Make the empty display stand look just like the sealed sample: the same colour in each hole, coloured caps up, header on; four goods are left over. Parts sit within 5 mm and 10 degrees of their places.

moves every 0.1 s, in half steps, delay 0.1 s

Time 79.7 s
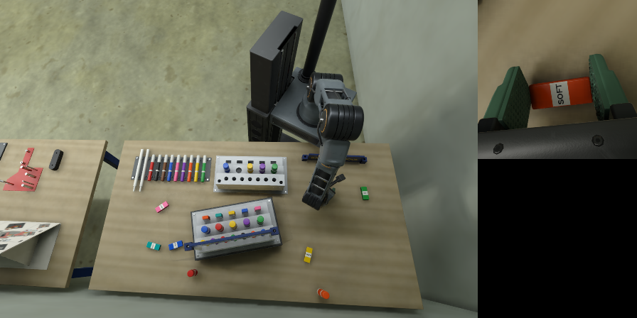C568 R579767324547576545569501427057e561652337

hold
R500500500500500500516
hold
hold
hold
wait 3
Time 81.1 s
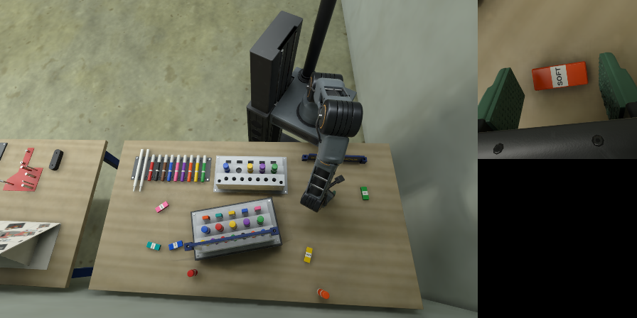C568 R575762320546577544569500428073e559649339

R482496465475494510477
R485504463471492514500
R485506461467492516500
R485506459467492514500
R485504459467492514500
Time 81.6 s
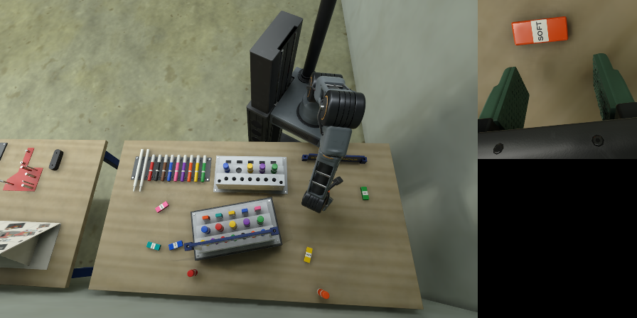C568 R570760310535590527574491433058e560644343

R485502457467492516500
R485502459467492516500
R483502457467492516500
R483500457469492516500
R485500457469490518500
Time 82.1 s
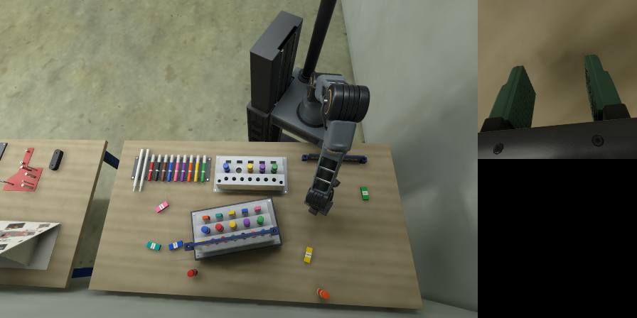C568 R566761299521598500580482443050e562641345

R485498457469490518500
R485496455469492518500
R485496453469494520500
R485494453471494520500
R487492453471492520500
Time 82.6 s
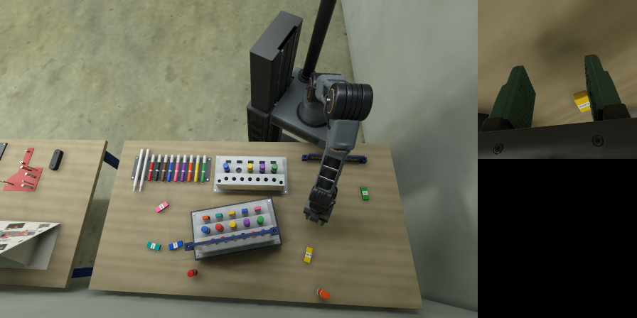C568 R562760286506596472588482456050e564641346

R487492451470492522500
R487490451472494524500
R489486451474496526500
R491484453476496526500
R493488457478496523500
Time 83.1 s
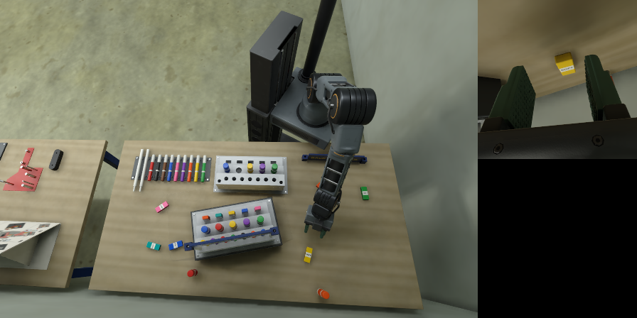C568 R558758273489584448593491466050e566643343

R493496461483496517500
R492508467491498511500
R494520474
R495514484498500502500
R498504496498500500500
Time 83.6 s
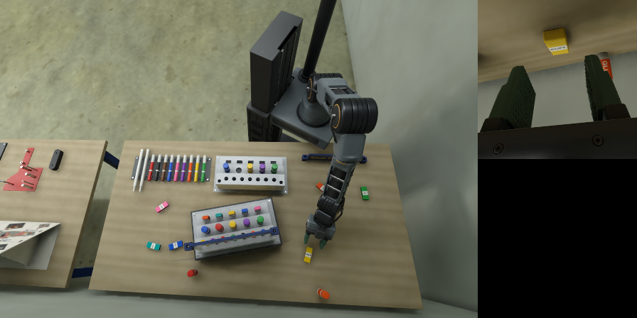C568 R556759263479575438595501469050e568649339

R500500502
hold
R500502498
R495514488
R492528475
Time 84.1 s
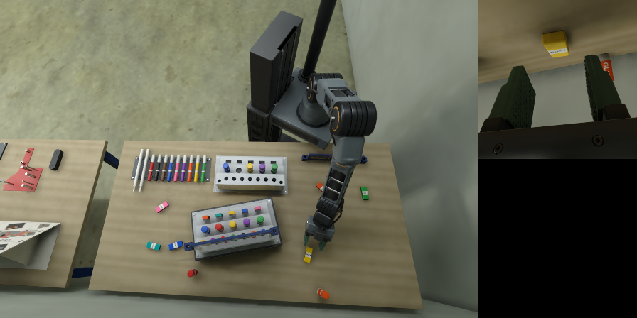C568 R556759262479575437595500469050e568649338

R490532471
R492526475500500500485
R495520482
R497514488
R498508494
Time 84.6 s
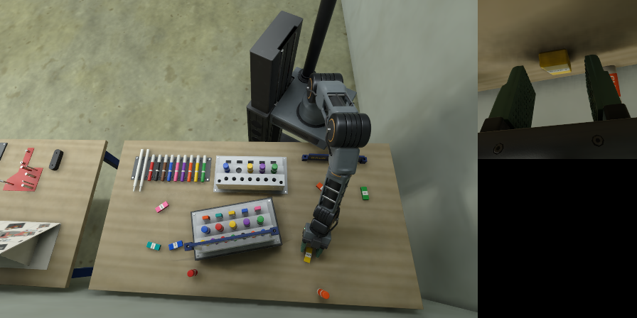C568 R554767256479575437595500469050e566657333

hold
hold
R500500500500500500465
hold
hold
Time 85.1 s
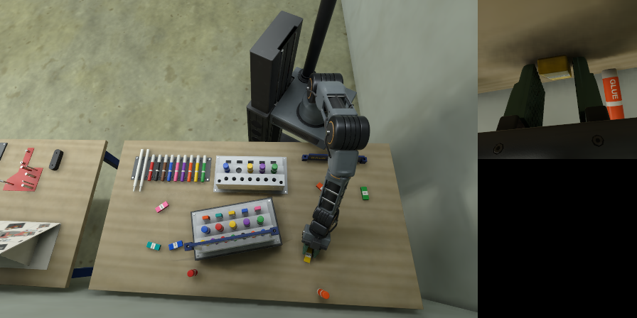C568 R553768255479575437595500469026e566659332

hold
hold
hold
R502478502
R506460506500502498500
R522462524503508492500
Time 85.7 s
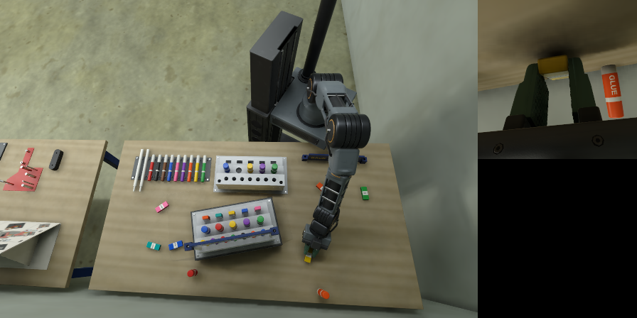C568 R554764255479575437595500468023e566657333

R541476541507514486500
R556484558509520481500
R565488571510524477500
R571490577510526475500
R573494577512526475500
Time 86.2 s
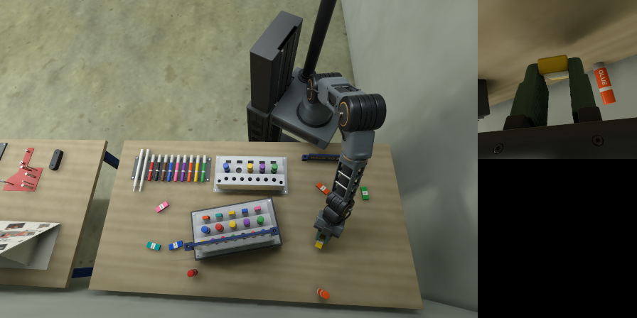C568 R567759270482582446587488452023e572646340

R573494577512524475500
R573494579512524475500
R573496579512526475500
R573496579512526475500
R573496579512526473500
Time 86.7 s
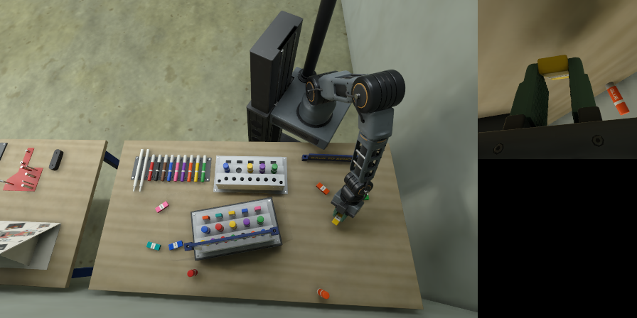C568 R587756291490590458568475431023e581637351

R573494579512526473500
R573494579512524475500
R573494579512524475500
R573494579512526475500
R575494577514526475500
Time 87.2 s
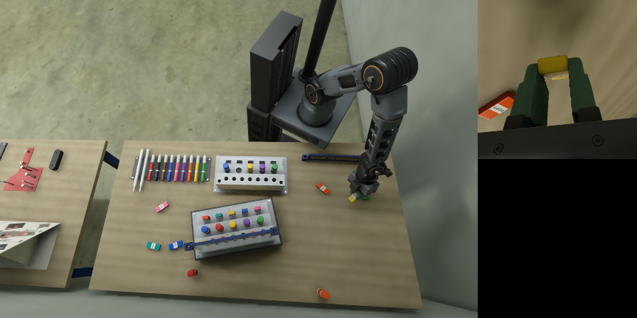C568 R607754313504595468543470415023e588631361

R575496577514524475500
R573496577512524473500
R573496577512526473500
R571498577512526475500
R565500571512522477500
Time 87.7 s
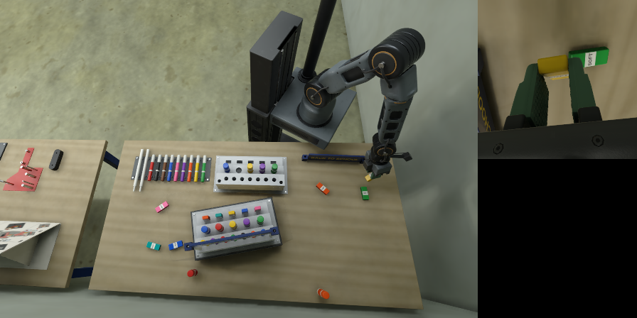C568 R627752333519595476513473405023e593628372

R560502564510520479500
R560502564507522480500
R565500571508526478500
R569498579508528476500
R570494583508526476500
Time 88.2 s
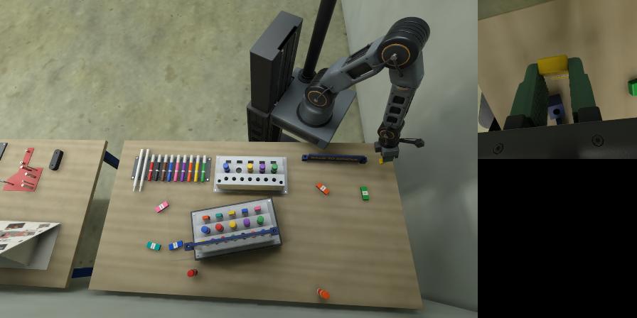C568 R643751351533592477486481403023e599627380

R566492585506528476500
R560488586506528476500
R552484588504528476500
R544480589504528476500
R532478592502528476500
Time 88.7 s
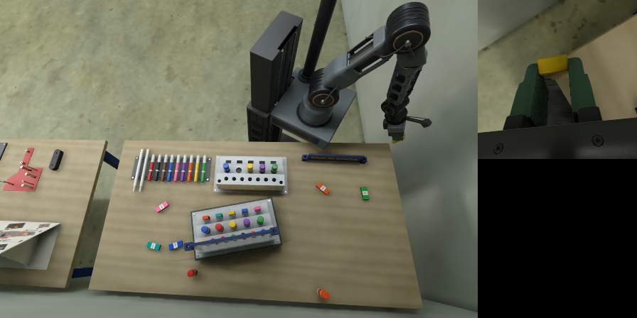C568 R659748375545584470458491410023e605627393

R520474592502528476500
R508472593502528476500
R500468592502528474500
R492466590502526476500
R486466583502526478500
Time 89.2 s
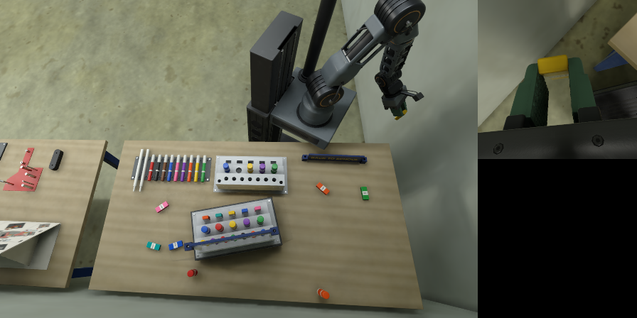C568 R662740400554573457434504425023e603626410

R483470571499522480500
R486478555499516484500
R492486535501510490500
R497494514
R500498502500502500500
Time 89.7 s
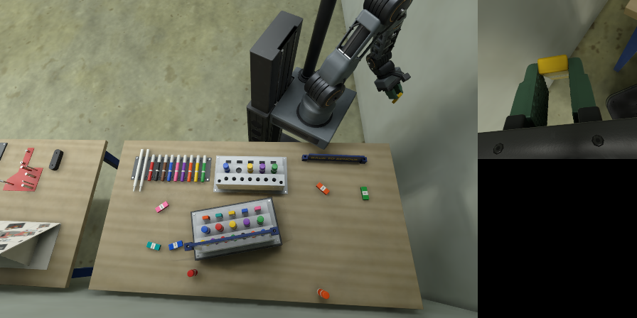C568 R658734415556565449425515436023e598626419

hold
hold
B498500502
B491500508
B481500518
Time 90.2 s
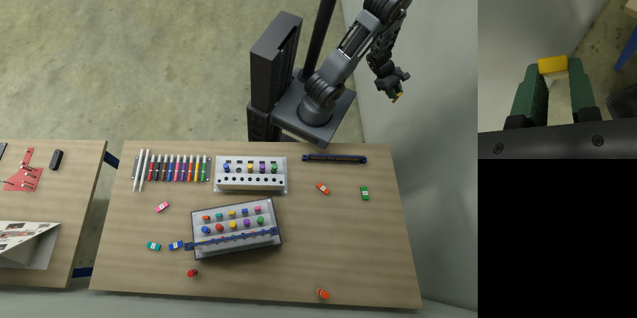C568 R658734416556565449424515436023e597626420

B470499528
B461499537
R498500502 B453498543
R498500502 B446498550
B440497555
